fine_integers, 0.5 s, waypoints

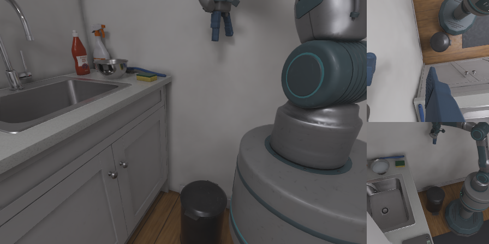R 527 -275 1130, 1 0 -100, -1 100 0, 90. Camera -36 451 1163, 65 -62 -43, -69 -73 1
52692,-27491,113002,-137,31348,-20,9000

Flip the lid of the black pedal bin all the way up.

50259,-18857,96218,-1222,30255,-792,9000
